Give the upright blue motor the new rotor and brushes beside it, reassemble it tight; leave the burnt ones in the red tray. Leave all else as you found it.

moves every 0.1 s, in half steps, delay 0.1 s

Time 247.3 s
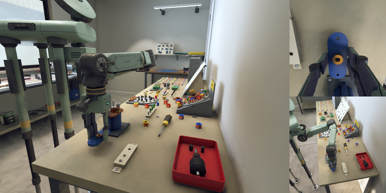C515 R461566381500600500405500531040e502506461

R508394539
R510400556
R515416576
R517438593
R519472601
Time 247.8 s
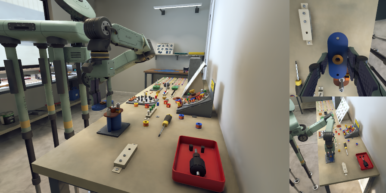C515 R464539393500600499405500531040e501494475

R519498601e519518593
R515518576e516526569
R508528541
R503522519
hold
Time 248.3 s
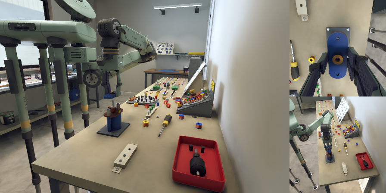C515 R468538415500600500405500531040e505497495

hold
hold
R499510499
R499516499
R499516499
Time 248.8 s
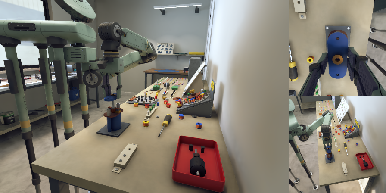C515 R468541416500600500405500531040e505497496

R500510500
R500506500
R500504500
hold
R500500500
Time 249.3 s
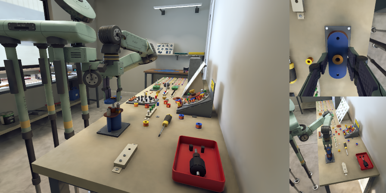C515 R468543416500600500405500531040e506499496

R500500500
hold
R500502500
R500518500
R500532500
R500528500
R500512500
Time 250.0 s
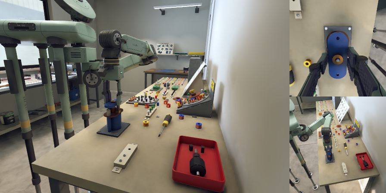C515 R468548416500600500405500531040e507500496

R500506500
R500506500
hold
hold
hold
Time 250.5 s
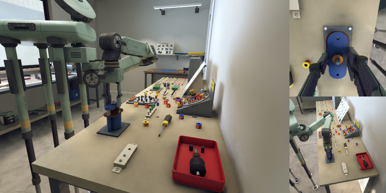C515 R468549416500600500405500531040e507501496

R500500500500500500516
hold
hold
hold
hold
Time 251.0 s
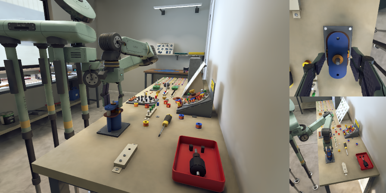C515 R468549416500600500405500531056e507501496

hold
R500488500
R500468500
R503452492500502500464
R507446478500506500500
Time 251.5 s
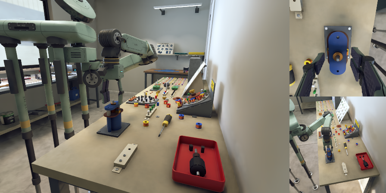C515 R468545415500600500405500531056e506500496

R515458451500510500500
R527480422500516500500
R532506404500522500500
R532524398499524499500
R532538401499522499500
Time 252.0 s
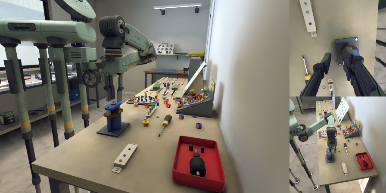C515 R474539397499600501411499545024e504498481

R532546404499520499500
R530556405499520499500
R529562409499520499500
R528570418497520500500
R525576429497516500500
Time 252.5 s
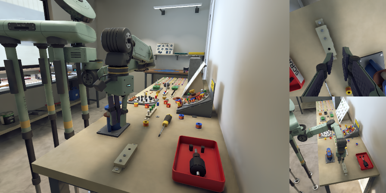C515 R482553371499600501421499561020e501506459

R518572446497512497500
R509558468
R503536489499504499500
hold
R500504500
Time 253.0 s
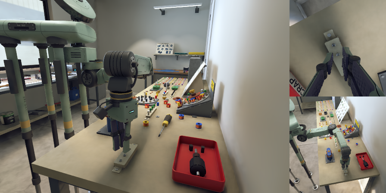C515 R485567361500600501426500567020e499515450

hold
hold
R500522500
R500540500
R500532500
R501512499499500501487
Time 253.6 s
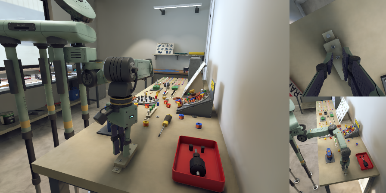C515 R485572361500600500426500567020e500517450

hold
hold
hold
hold
hold
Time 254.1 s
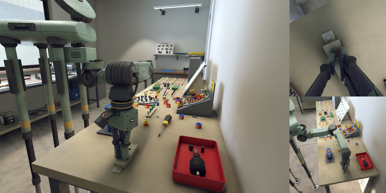C515 R485573361500600500426500567009e500518450

R500498500500498500497
R500484500
R499464501
R492448512
R486440526
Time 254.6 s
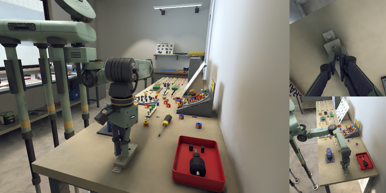C515 R485569361500600500425500567008e500516450

R476432548
R465428569
R461432579e515468559
R458438584
R456446588
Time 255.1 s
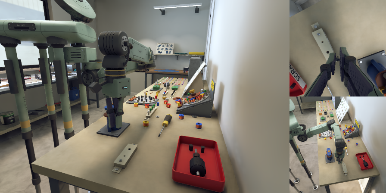C515 R478551376500600499425501567008e503507462

R453452591
R453464591
R456480586
R470502559
R483516535
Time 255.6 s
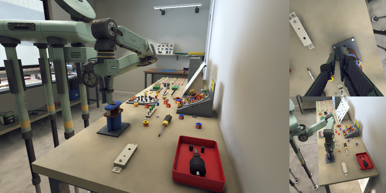C515 R466540400500600499425501567008e505500479

R494516514
hold
hold
hold
R500506500
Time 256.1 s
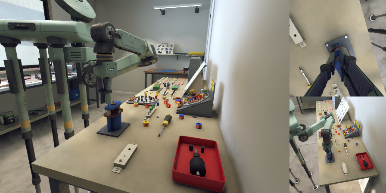C515 R463543405500600500425500567008e506501482

R500510500500502500500
R500510500
R500508500
R500508500
R500508500
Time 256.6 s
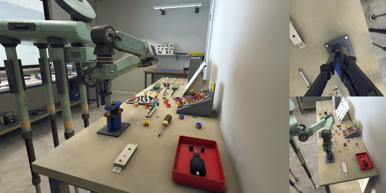C515 R463545405500600500426500567008e506502482

hold
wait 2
R500502500
R500504500
R500504500
R500504500500500500512
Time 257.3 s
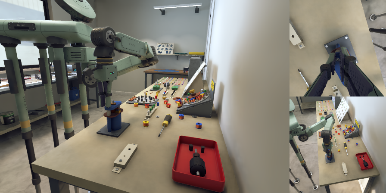C515 R463546405500600500426500567008e507503482

R500502500
hold
hold
R500498500
R500486500
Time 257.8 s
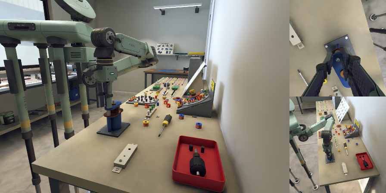C515 R463547405500600500426500567020e507503482

R502474496
R508468479
R518470454
R529492425
R539516403
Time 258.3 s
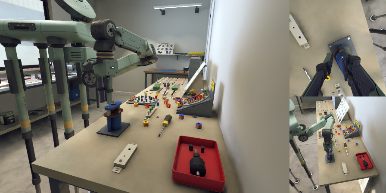C515 R465540400499600500426500567020e505500478

R541536396
R542546397
R541556399
R539562403
R534568413
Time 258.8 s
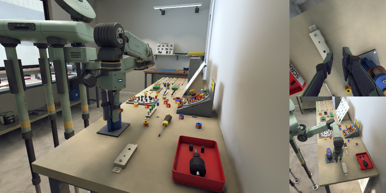C515 R476549372499600501426499567020e500505457

R532574422
R522564447
R511550471
R503528489
hold
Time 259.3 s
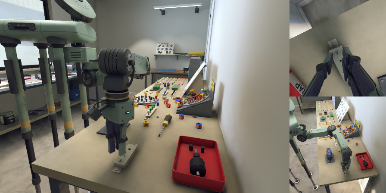C515 R483566355499600501426499567020e495515444

hold
hold
R500520500
R500538500
R500532500
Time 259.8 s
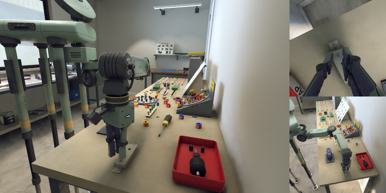C515 R483569355500600500426500567020e496516444

R500512500500500500486
hold
hold
R500502500
hold
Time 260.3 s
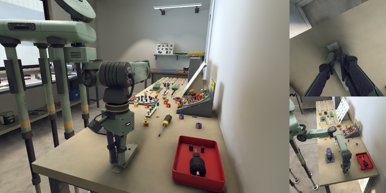C515 R483573355500600500426500567009e496518444

hold
R500498500
R500484500
R500464503
R495446521
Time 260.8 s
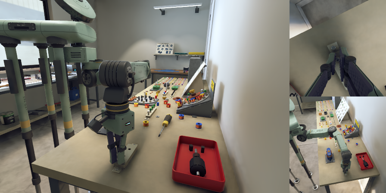C515 R483572355500600500426500567008e496518444

R492436545
R486432572
R484430593e530466578
R481434604e527466583
R479440608e522468588
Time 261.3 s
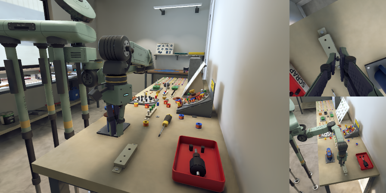C515 R480555370500600499426501567008e501508457

R477442615e520472590
R477448615
R477456615
R477464621
R477482618
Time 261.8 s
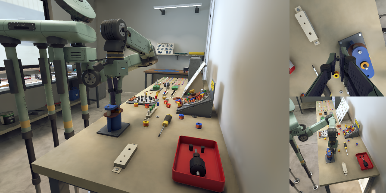C515 R474540401500600499426501567008e506501483

R479500608
R486520577
R492534542
R496526514
hold
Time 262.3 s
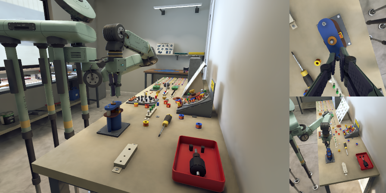C515 R470541424500600499426501567008e507503504

hold
R500500500
R500502500
R500506500
R500510500
R500510500
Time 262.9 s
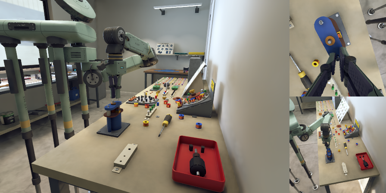C515 R470543425500600500426500567008e508504504

R500508500
R500508500
R500506500
hold
hold
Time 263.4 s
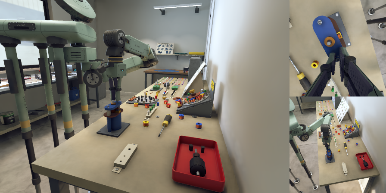C515 R470545425500600500426500567008e508505504

R500502500
R500506500
hold
R500504500500500500512
hold
hold
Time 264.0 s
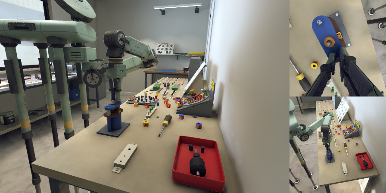C515 R470546425500600500426500567008e508506504

hold
hold
hold
R500498500
R500486500
R504474502500498500528
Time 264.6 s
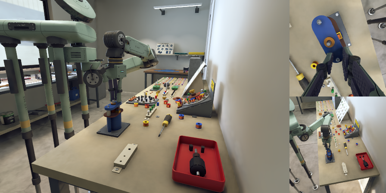C515 R470546425500600500426500567020e508506504

R527468506500494500500
R556470509500488500500
R590488516500482500500
R609508520501478499500e486492556
R619522522501476499500e486496553
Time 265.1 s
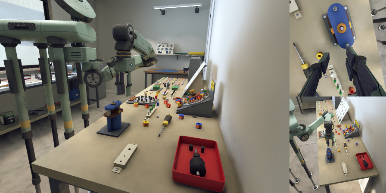C515 R482540426499600500421500561040e507505509

R622530522499476499500
R618542520499478499500
R615550520500478497500
R608558518500478497500
R597564518500480497500
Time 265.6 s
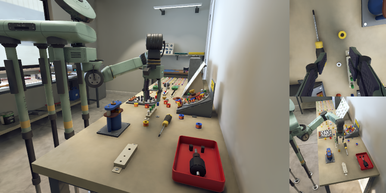C515 R514549432499600500409499542048e506509519

R567560512499486499500
R535548506
R511526501500498497500
hold
hold
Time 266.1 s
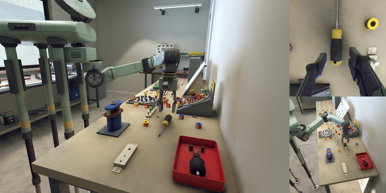C515 R529562435500600500405500532048e507516521

R499500499500500500500
R500504500
R504522499500504500500
R507542499500508500500
R504554499
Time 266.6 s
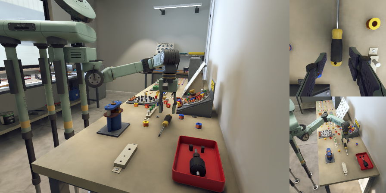C515 R529564435500600500406500533048e508517521

R501554499
R500534500
R500514500500500500479
hold
hold
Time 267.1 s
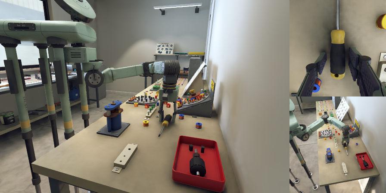C515 R530575434500600500406500535048e508522522

hold
hold
hold
R500496500
R500470500
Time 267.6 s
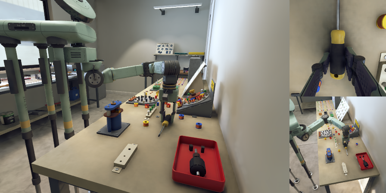C515 R530575434500600500406500535033e508522522

R497444497500498500500
R480432483506488497500
R461434465513476496500
R440440446520464495500
R427446434524454497500
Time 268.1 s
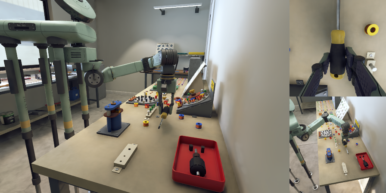C515 R526561431502600505404500526032e508513516

R420452429527450500500
R417456426528448501500
R416462425528446504500
R416464425528446507500
R413466425528446510500
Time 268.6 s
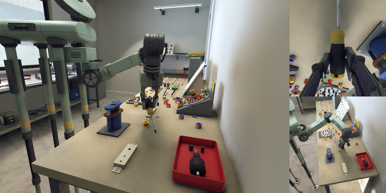C515 R504548411493595530402500479032e505499483

R411470422526444511500e459482395
R412474423523444514500e452476408
R412474420522444518500e454488420
R411478419519444521500e467510428
R409484418519444524500e477526442
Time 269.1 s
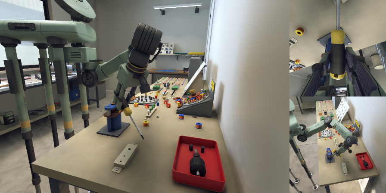C515 R479540390462583542426500433032e494495454

R413494422514444525500
R419502425511446525500
R439514445507460520500
R466522469504476513500
R487518485
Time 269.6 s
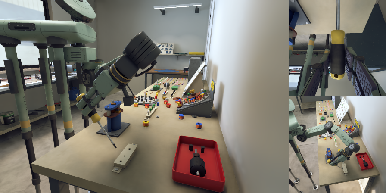C515 R457539371430566527464501407032e490502444

R499508496499496501500
hold
hold
R507516499
R511530498
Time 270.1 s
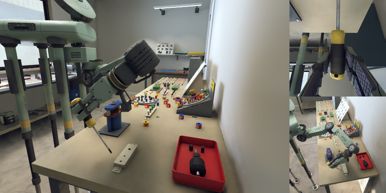C515 R455541369427564524469500405032e491503444

R516528497
R519516494500500497500
R522498494496500487500
R526484493493500474500
R526480493490500468500
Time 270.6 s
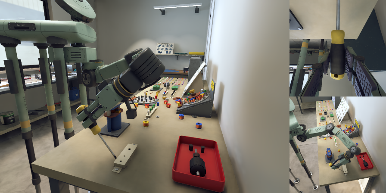C515 R459546367429567523469500405033e491506443

R526480493489500467500
R527482491489500467500e491468511
R527482491489500467500e497480508
R527486491490500468500e497484508
R529486490490500468500e497484508
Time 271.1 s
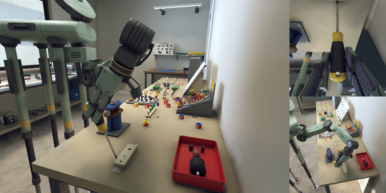C515 R467541365453587515469500405032e488496445

R529488490490500468500e497486508
R527490491490500468500e498486510
R529492490490500468500e499490511
R530494492490500468500e501492510
R530496492489500467500e504494510
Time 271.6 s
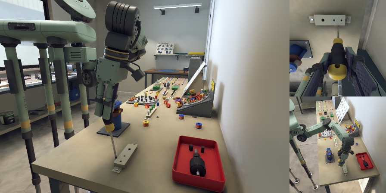C515 R474538363480598507469500405032e488493448

R527498491490500471500e505498509
R514500495495500483500e506504503
R501504499e506510500
R496510501499500499500e510516499
R499514501e511518501
